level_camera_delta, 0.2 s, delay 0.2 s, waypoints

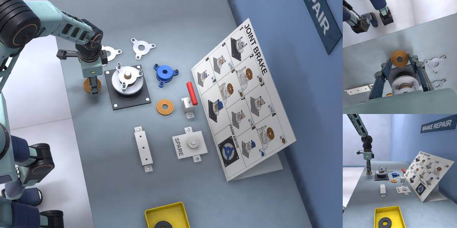R -117 1505 821, 1 100 1, -25 0 97, 57. Base. Camera 2384, 8 90 43, 100 -9 0

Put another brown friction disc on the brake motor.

R522418504500499500489 B500500500
